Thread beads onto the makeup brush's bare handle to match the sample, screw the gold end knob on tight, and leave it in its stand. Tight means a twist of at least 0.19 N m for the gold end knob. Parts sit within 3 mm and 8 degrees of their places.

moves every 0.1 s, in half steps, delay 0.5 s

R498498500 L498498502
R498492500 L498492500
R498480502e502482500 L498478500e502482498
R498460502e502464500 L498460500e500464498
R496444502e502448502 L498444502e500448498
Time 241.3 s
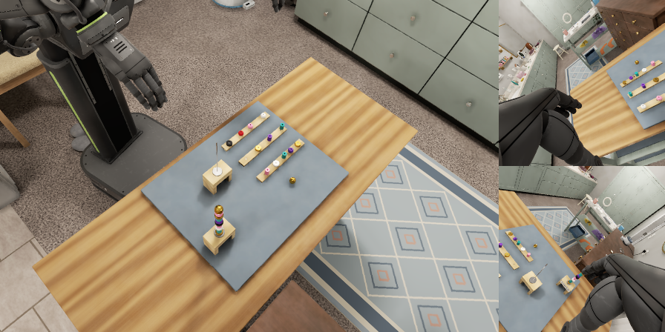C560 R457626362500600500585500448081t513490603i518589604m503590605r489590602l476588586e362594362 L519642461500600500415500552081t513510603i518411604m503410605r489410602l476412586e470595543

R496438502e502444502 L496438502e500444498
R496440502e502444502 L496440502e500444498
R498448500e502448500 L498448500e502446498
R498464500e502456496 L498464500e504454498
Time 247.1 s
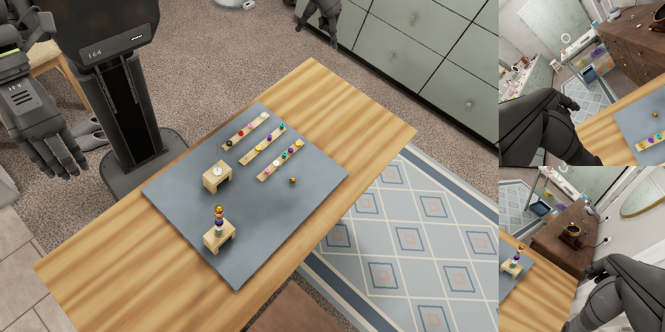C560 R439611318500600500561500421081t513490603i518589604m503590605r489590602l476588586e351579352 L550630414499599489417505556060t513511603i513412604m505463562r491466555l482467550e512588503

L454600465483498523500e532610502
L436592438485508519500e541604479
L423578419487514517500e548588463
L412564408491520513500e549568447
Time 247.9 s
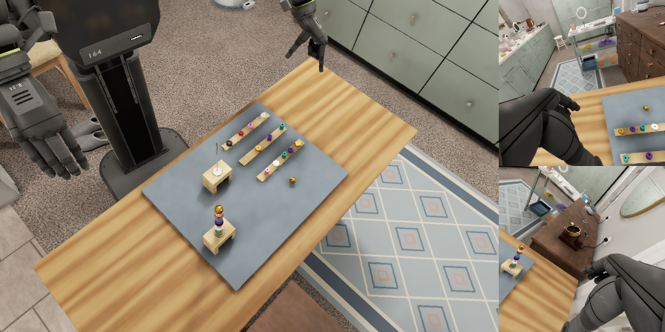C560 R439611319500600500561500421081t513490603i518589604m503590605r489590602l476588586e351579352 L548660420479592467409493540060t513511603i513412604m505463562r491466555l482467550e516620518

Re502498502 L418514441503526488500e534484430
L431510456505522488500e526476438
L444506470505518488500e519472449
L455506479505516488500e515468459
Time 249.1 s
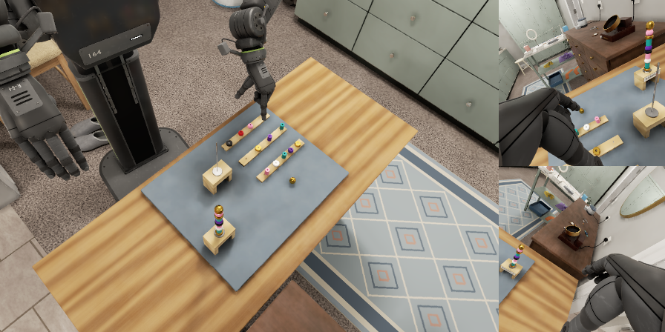C560 R439611318500600500561500421081t513490603i518589604m503590605r489590602l476588586e351578352 L513672392477595477428499569060t513511603i513412604m505463562r491466555l482467550e531624491

hold
L498516500t500499500i500501500
L496534500t500494501i500507501
L496566502t500488501i500512501
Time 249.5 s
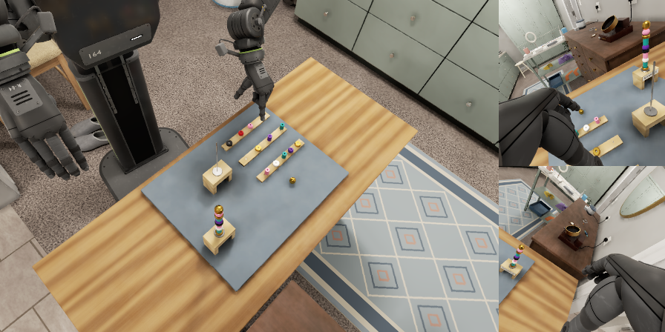C560 R439611318500600500561500421081t513490603i518589604m503590605r489590602l476588586e351578352 L513672392478595477428500570060t513511603i513412604m505463562r491466555l482467550e531622490

L498588502t500485501i500510500
L498604502t500487500
L498606502t500488500i500506499
L496590502t500487500i500509500e507528478
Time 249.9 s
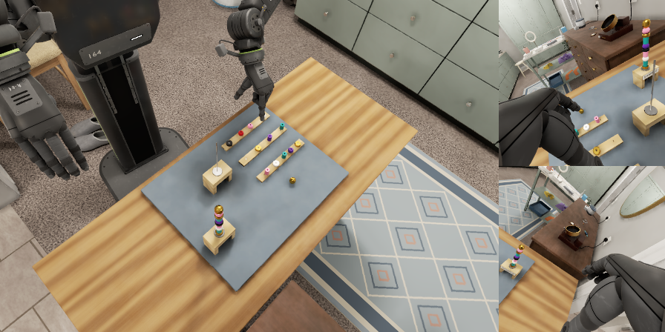C560 R439611318500600500561500421081t513490603i518589604m503590605r489590602l476588586e351578352 L513673392478595478428500570058t513510603i513415605m505463562r491466555l482467550e532622489

L496568502t500490500i500511500e505520480
L496538502t500498500i500504500
Lt500498500i500505500
Lt500498499i500506499
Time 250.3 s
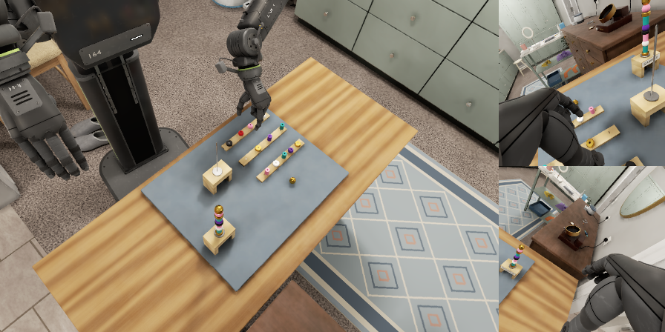C560 R439611318500600500561500421081t513490603i518589604m503590605r489590602l476588586e351578352 L513688392478595478428499570036t513494604i513427606m505463562r491466555l482467550e532627487

Lt501481495i502521494m500500498r500500498l500500498
Lt500499500i500502500m501500500r501500500l500500499
Lt499503501i499495501m500500501r500500501l500500501
Lt499508502l500500501
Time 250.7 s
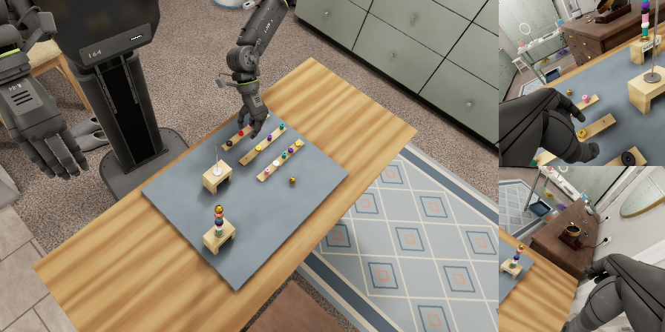C560 R439611318500600500561500421081t513490603i518589604m503590605r489590602l476588586e351578352 L512699392478595478428500570022t513484605i513436606m505463562r491466555l482467550e533631484

hold
L498498502
hold
hold
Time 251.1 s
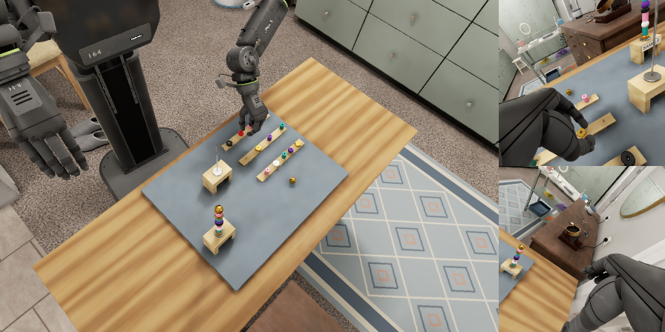C560 R439611318500600500561500421081t513490603i518589604m503590605r489590602l476588586e351578352 L512699392478595478428500570005t513474602i514450603m505464561r492467554l482467549e533631484

L510512497
L524528492
L537544490
L545552487
L545554487498500498500
L537552490
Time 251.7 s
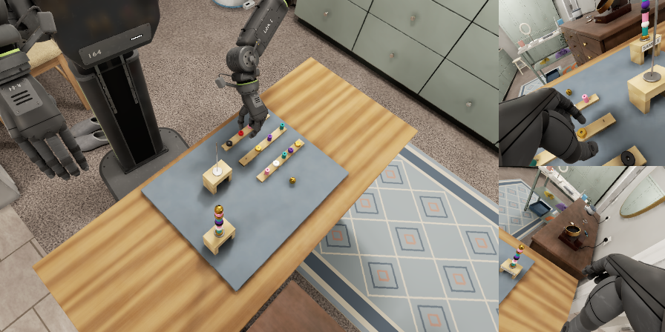C560 R439611318500600500561500421081t513490603i518589604m503590605r489590602l476588586e351578352 L512699392478595478428500570017t512482604i513440605m505464563r491467556l482467550e533631484

L526544492
L512536497
L504522500
L500512502500500500500
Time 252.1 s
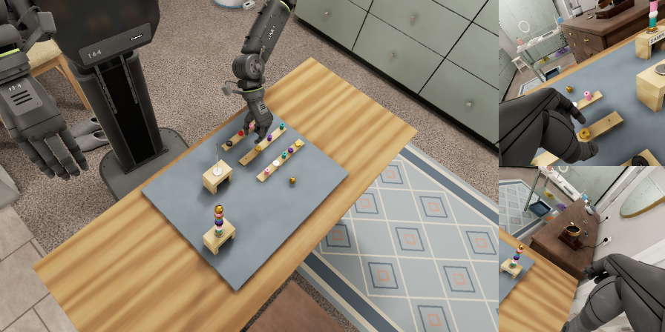C560 R439611318500600500561500421081t513490603i518589604m503590605r489590602l476588586e351578352 L518706390478595478428499570018t512482604i513440605m505464563r491467556l482467550e534633482

hold
Lt500497500i500502500
Lt500495500i500505500
Lt500495500
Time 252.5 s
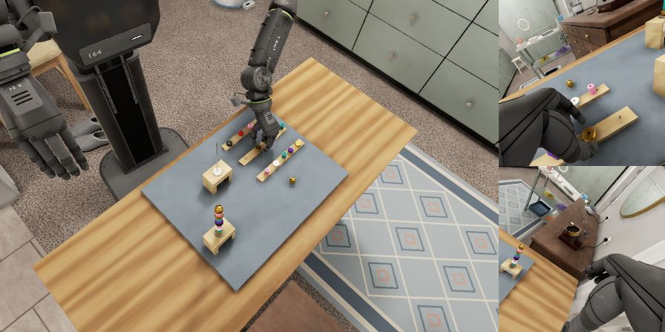C560 R439611318500600500561500421081t513490603i518589604m503590605r489590602l476588586e351578352 L523714389479595478429500570018t512482604i513440605m505464563r491467556l482467550e534637479

Lt500495500i500505500
Lt500496500i500505500
L498498500t500501500i500505500
Lt500499500i500501500
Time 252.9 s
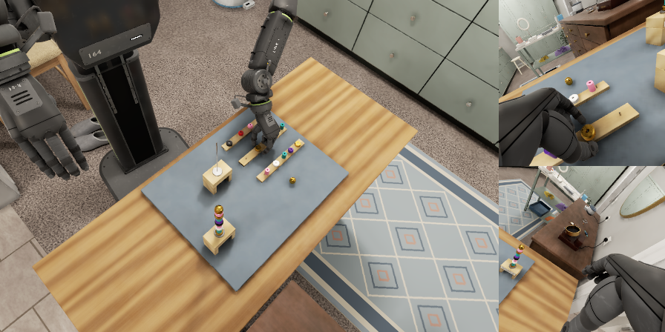C560 R439611318500600500561500421081t513490603i518589604m503590605r489590602l476588586e351578352 L523715389478595478429500570017t512481604i513440605m505464563r491467556l482467550e534637479

Lt501494498i501505498m500500499r500500499l501500499
Lt501490498i501506498m500500497r500500497l501500498
Li501506498
Lt501493499m500500497l501500498
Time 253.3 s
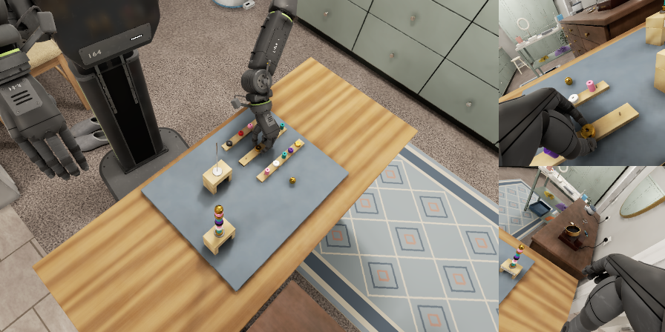C560 R439611318500600500561500421081t513490603i518589604m503590605r489590602l476588586e351578352 L523715389478595478429500570010t512477605i513445605m505464563r491467556l482467550e534637479

Lt500495499i500503499m500500497r500500498l500500498
hold
Lr500499498l500499499
Lt501495499l500499499
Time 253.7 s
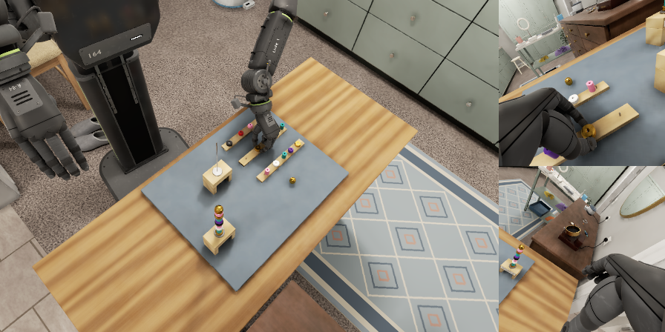C560 R439611318500600500561500421081t513490603i518589604m503590605r489590602l476588586e351578352 L523715389478595478429500570008t513476604i513448605m505463561r491467555l482467549e534637479

L498490500e502490498
L498474500e502480502
L492454495
L483438487
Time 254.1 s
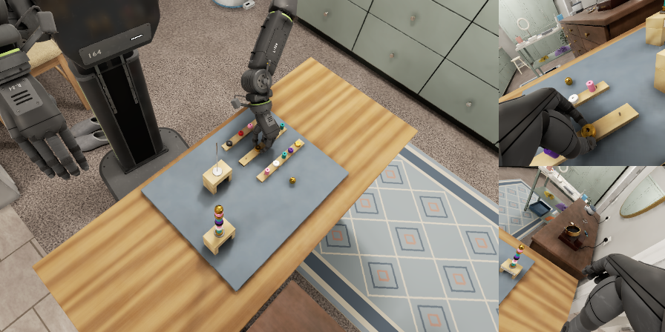C560 R439611318500600500561500421081t513490603i518589604m503590605r489590602l476588586e351578352 L523715389478595478429500570008t512475605i513447605m505463558r491467552l482467547e534637479

L468422472
L453408457
L442398446e505456448
L436392442e502452436
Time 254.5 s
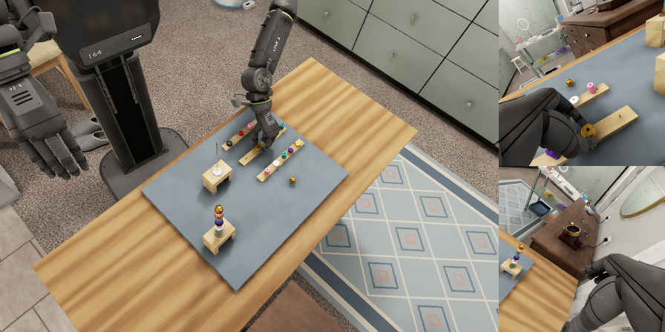C560 R439611318500600500561500421081t513490603i518589604m503590605r489590602l476588586e351578352 L523713388478595478429500570008t513475605i513447605m505463557r492466551l482466546e534636479

L434390440500500500500t500494499i501506499m500500499e500444432
L434390440t500493498r500499499l500500499e495446428
L434390440i501508498m500500498e489440423
L434392442t500492497r500499498l500499498e483438423
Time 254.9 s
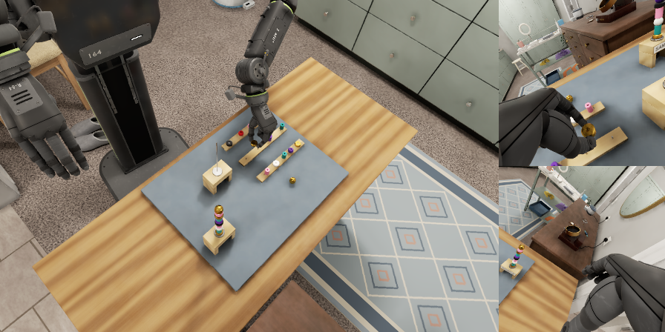C560 R439611319500600500561500421081t513490603i518589604m503590605r489590602l476588586e351578352 L519702385479595477428500570007t513475605i513447605m505463557r492466551l482466546e534631477

L440402448t501492498i502509497m500500498e482442433
L451420459500498500500t501491498i502509497m500500498r500499498e480454443
L468444472m500499498l500500499e486466463
Le493484480
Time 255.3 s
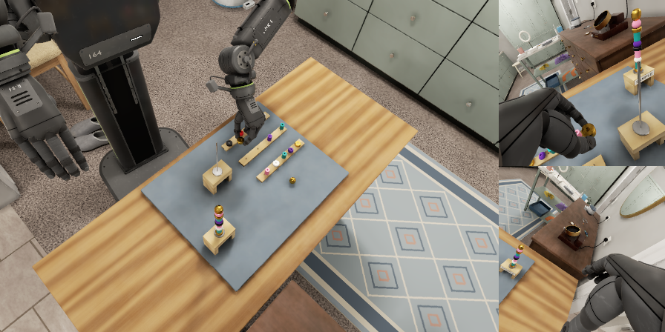C560 R439611318500600500561500421081t513490603i518589604m503590605r489590602l476588586e351578352 L507682373479595478428500570007t512474604i513447605m505463557r492465550l482466545e534623466

Lt501493499i500505499
L498498502t501495499i500504499m500500501r500501501l501500501
Lm500501502r500501502
Lm500501503l501501502
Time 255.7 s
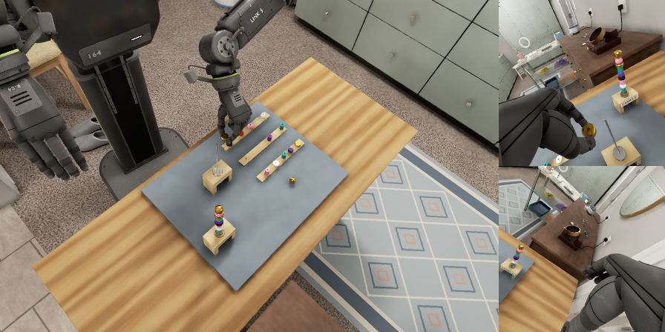C560 R439611318500600500561500421081t513490603i518589604m503590605r489590602l476588586e351578352 L498666364479595478428500569006t512475604i514448605m505463554r492464548l482465544e532613455

Lr500500502
hold
L500498502
L504498504
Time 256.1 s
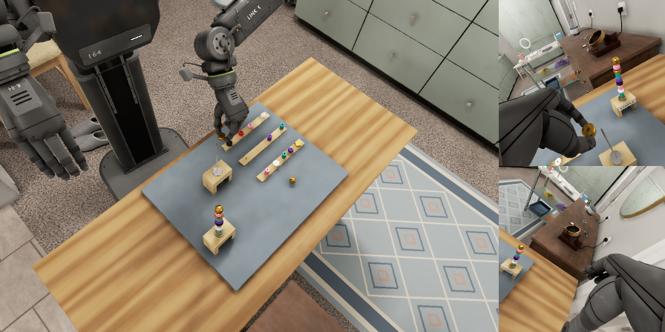C560 R439611318500600500561500421081t513490603i518589604m503590605r489590602l476588586e351578352 L496664363479595478428500569007t512475605i513447605m505462554r492465548l482465544e530611452

hold
hold
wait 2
L492500495
L485500489
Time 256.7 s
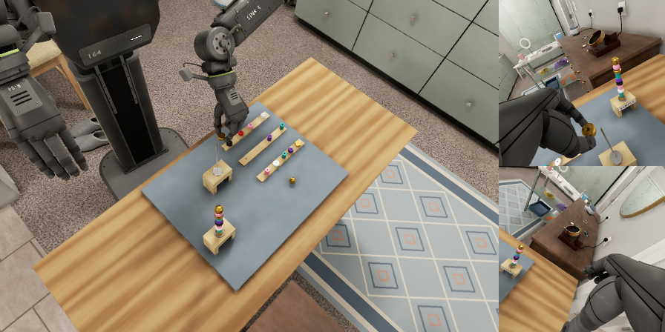C560 R439611318500600500561500421081t513490603i518589604m503590605r489590602l476588586e351578352 L496664363479595478428500569007t512475605i513447605m505463556r492465551l482466545e531611452

L479500485
L479500485
hold
L492498497
hold
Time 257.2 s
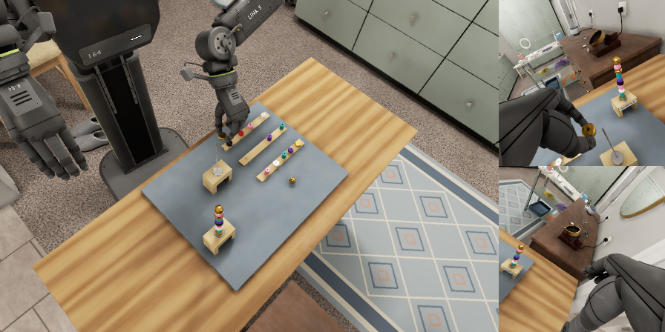C560 R439611318500600500561500421081t513490603i518589604m503590605r489590602l476588586e351578352 L497664363479595478428500569007t512475605i513447605m505463556r492465551l482466545e531611452

hold
hold
hold
L500502502
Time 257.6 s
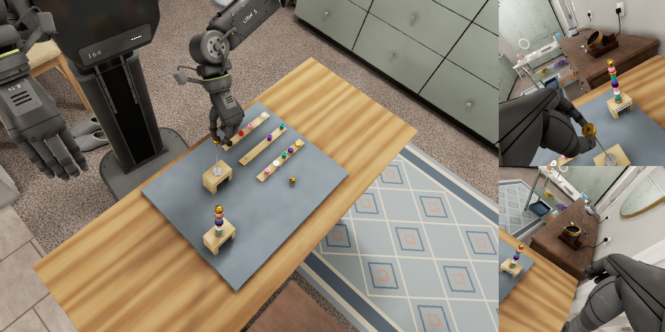C560 R439611318500600500561500421081t513490603i518589604m503590605r489590602l476588586e351578352 L494664360479595478428500569007t512475605i513447605m505463556r492465551l482466545e529611448

L500506502
L500512502
L498514502
L498512502
L498508502
hold
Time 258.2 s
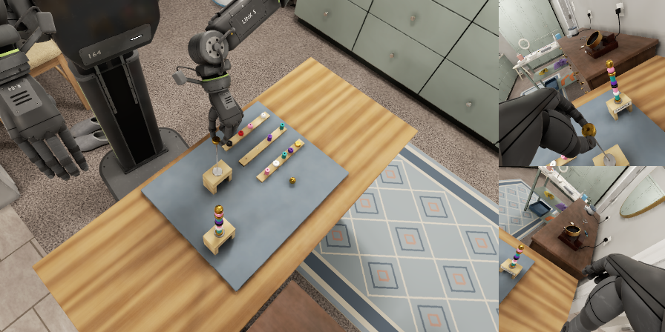C560 R439611318500600500561500421081t513490603i518589604m503590605r489590602l476588586e351578352 L493664360479595478428500569007t512475605i513447605m505463556r492465551l482466545e529611448

hold
hold
L500518502
L500540502
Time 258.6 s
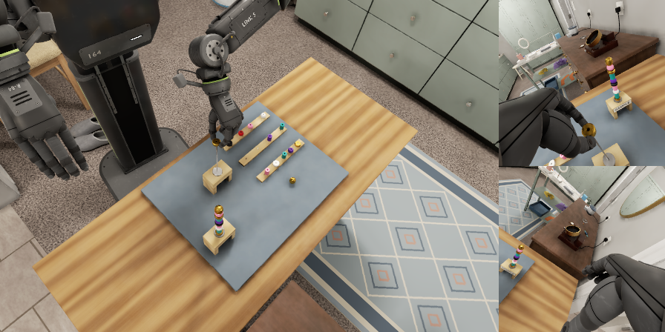C560 R439611318500600500561500421081t513490603i518589604m503590605r489590602l476588586e351578352 L493666360479595478428500569007t512475605i513447605m505463556r492465551l482466545e530612447

L500570502e505534490
L500588502e503544484
L498600502e503552482
L498604502e501558480
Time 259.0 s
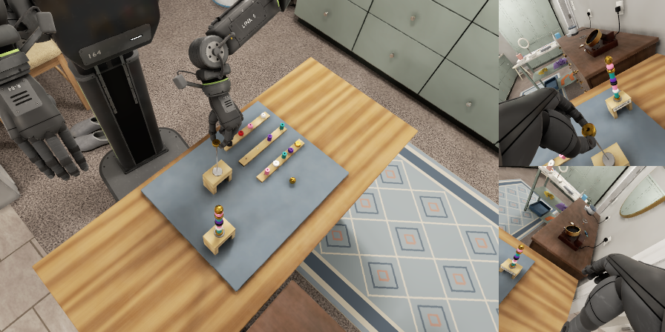C560 R439611318500600500561500421081t513490603i518589604m503590605r489590602l476588586e351578352 L493667360479595478428500569007t512475605i513447605m505463556r492465551l482466545e530612447

L498598502e499558480
L500590504e499556486
L498568504e499544490
L500548504t501497499i500504499e495534492
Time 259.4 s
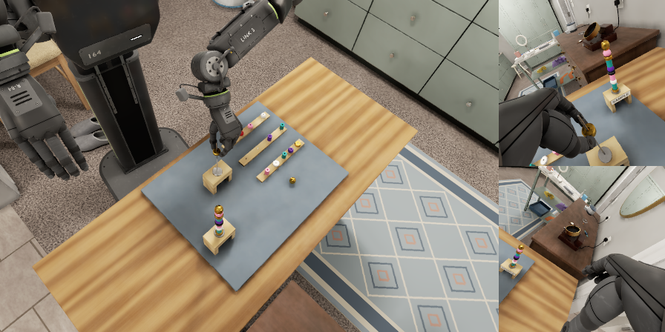C560 R439611318500600500561500421081t513490603i518589604m503590605r489590602l476588586e351578352 L494678360479595478428500569007t512475605i513447605m505463556r492465551l482466545e530617446

L498526502t500499500i500501500e498518494
Lt500501500i500499500e500508498
Lt500501500i500499500
Lt500502500i500498500
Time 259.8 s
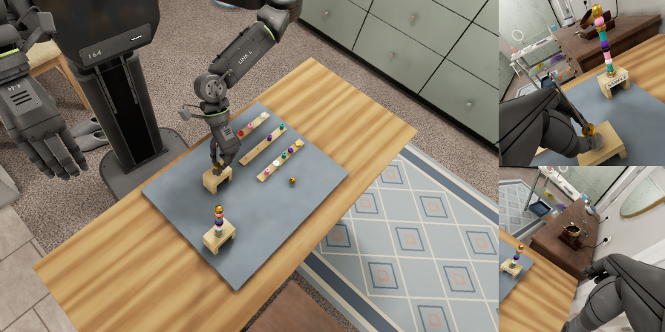C560 R439611318500600500561500421081t513490603i518589604m503590605r489590602l476588586e351578352 L494695360479595478428500569007t512475605i513447605m505463556r492465551l482466545e530627442

Lt500502500i500498500
Lt500505500i500495500m500500501r500500501l500500501
Lt500504500i500496500m500500502r500500502
Lm500499503l500500502
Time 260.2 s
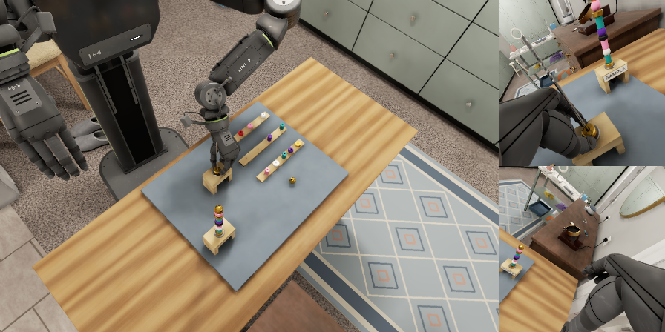C560 R439611318500600500561500421081t513490603i518589604m503590605r489590602l476588586e351578352 L493700360479595478428500569008t513476605i513446606m505463556r492465551l482466545e530631442

Lm500500504r500500502l500500502
Lm500500502l500500502
Lm500500502r500500502
Lm500500502l500500501
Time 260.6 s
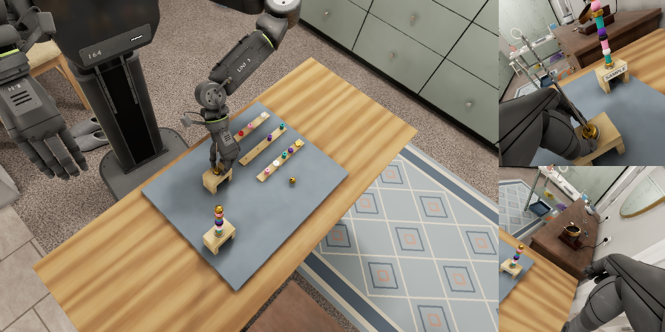C560 R439611318500600500561500421081t513490603i518589604m503590605r489590602l476588586e351578352 L493700360479595478428500569012t512478605i513443606m505463557r492465551l482466546e530631442

Ll500500501
Lr500501501
hold
hold
L513496515l501501501
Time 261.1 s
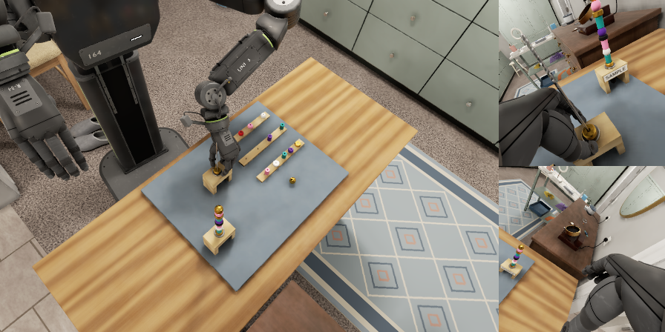C560 R439611318500600500561500421081t513490603i518589604m503590605r489590602l476588586e351578352 L493700360479595478428500569017t512481605i513441606m505463560r492465554l482467548e530631442

L528494530t500498500i499501500
L553494549t500494499i500506499m500500499l501500500e521486569
L572496561t500498500i500502500m500500501
L594504564i500501500m500500501
L606514561m500500501
L614520557e508496596
L616522557e504494586
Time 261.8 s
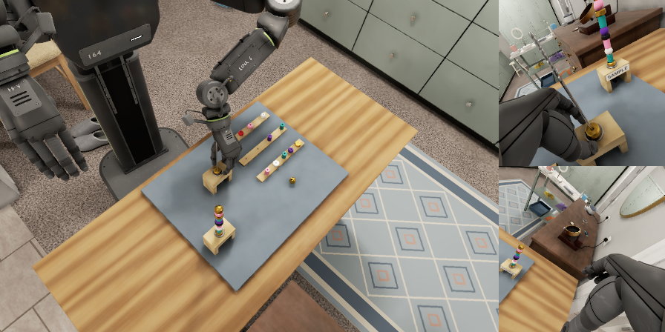C560 R439611318500600500561500421081t513490603i518589604m503590605r489590602l476588586e351578352 L495699362479595477428500569016t512481605i513441606m505463562r492466555l482467550e531631444

L616520555e501496576
L612520553e498506568
L593516544e496512554
L570514535e496512536
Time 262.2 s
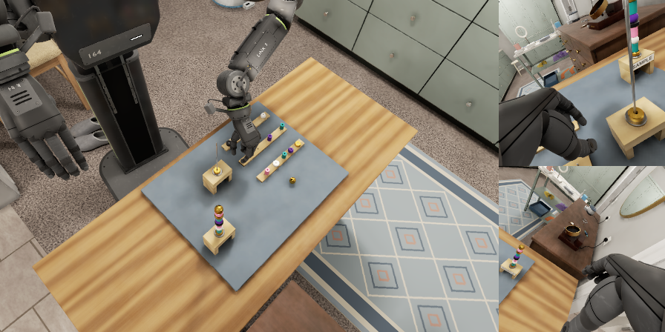C560 R439611318500600500561500421081t513490603i518589604m503590605r489590602l476588586e351578352 L510700371479595477428500569013t512478605i513443606m505464563r492466555l483467550e534629460

L539506521e499504516
hold
hold
L500498500
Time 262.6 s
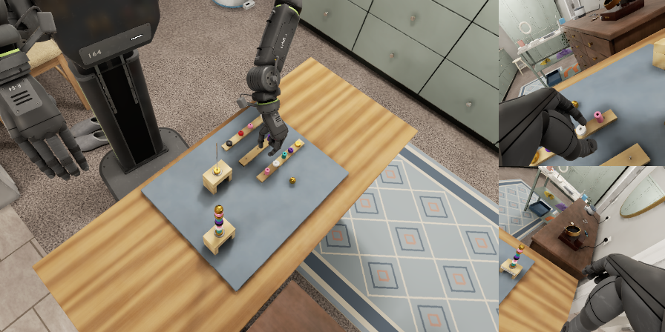C560 R439611318500600500561500421081t513490603i518589604m503590605r489590602l476588586e351578352 L529704380478595477428500569013t512479605i513443606m505464563r492466555l483467550e535629474

hold
hold
L510508493
L521520487
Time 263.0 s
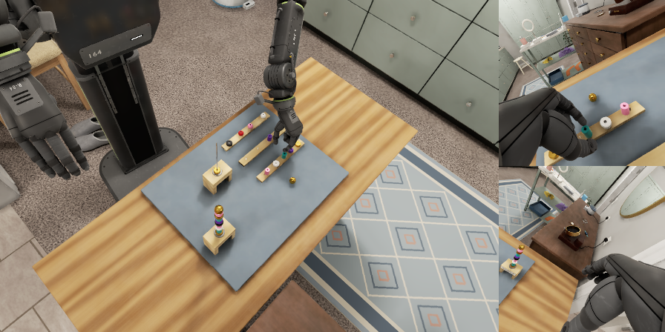C560 R439611319500600500561500421081t513490603i518589604m503590605r489590602l476588586e351578352 L538706385478595477428500569013t512479605i513443606m505464563r492466555l483467550e534630479

L525530484
L519534487
L510534493
L502530498
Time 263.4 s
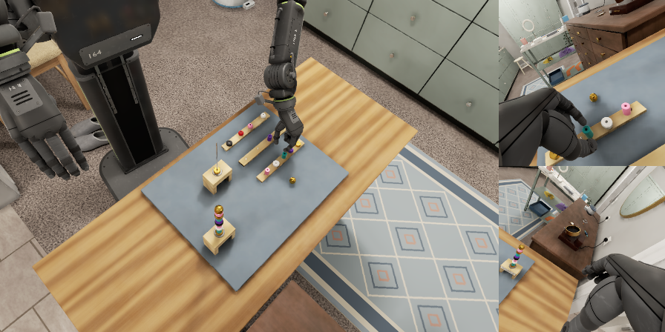C560 R439611318500600500561500421081t513490603i518589604m503590605r489590602l476588586e351578352 L539706385479595477428500569013t512479605i513443606m505464563r492466555l483467550e534630479

L498520502
hold
hold
Lt500496500i500503500
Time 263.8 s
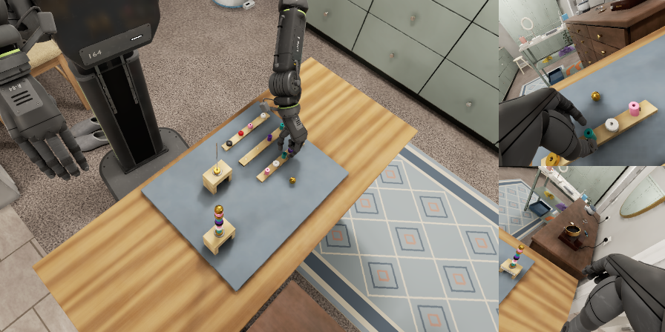C560 R439611318500600500561500421081t513490603i518589604m503590605r489590602l476588586e351578352 L542710383479595478428500569013t512479605i513443606m505464563r492466555l483467550e534632475

Lt500494500i500506500
Lt500494500
Lt500494500i500506500
Lt500494500i501506500
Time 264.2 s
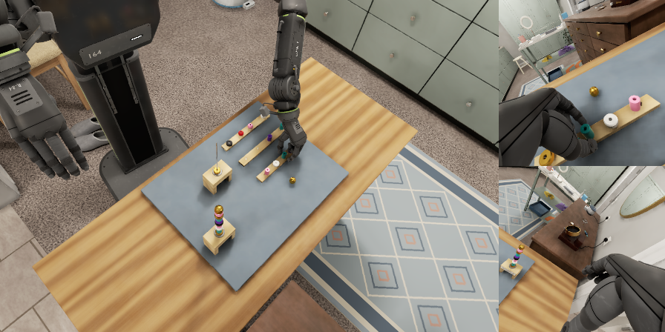C560 R439611318500600500561500421081t513490603i518589604m503590605r489590602l476588586e351578352 L543714382479595478428500569013t512479605i513443606m505464563r492466555l483467550e534634473

Lt501497499i501503499
Lt501493497i501507497m500500498r500500499l500500499
Lt501490496i501510496m500500497r500500497l500500498
Lt501491497i501509497
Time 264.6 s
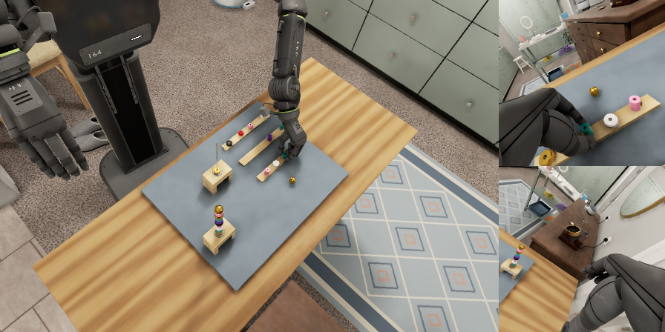C560 R439611318500600500561500421081t513490603i518589604m503590605r489590602l476588586e351578352 L543714382479595478428500569006t512474605i513448606m505464563r492466555l483467550e534634473

Lt501490497i502509497m500500497l500500498
Lt501494498i501507498m500500497r500500498l500500498
Lt501496499i501505499r500500498
Lm500500498
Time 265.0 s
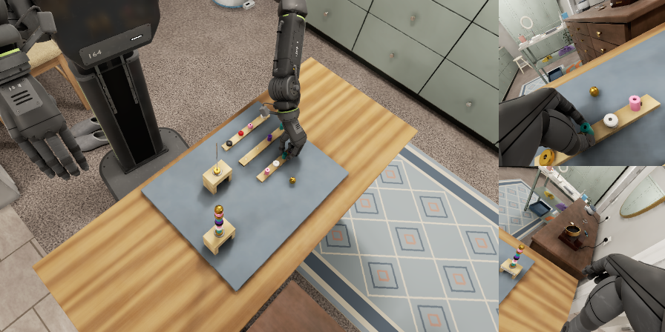C560 R439611318500600500561500421081t513490603i518589604m503590605r489590602l476588586e351578352 L543714382479595478428500569003t513472605i513450605m505463562r492466555l483467549e534634473

Lr500499499l500499499
Lt501495499
L498490500
L498476500
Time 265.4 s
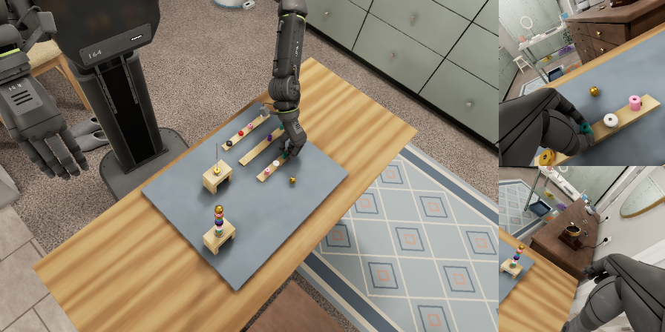C560 R439611318500600500561500421081t513490603i518589604m503590605r489590602l476588586e351578352 L543714382479595478428500569002t512471604i513450605m505463558r492466552l482467547e534634473

L492458499
L480446495
L461432487
L438422478e499468492
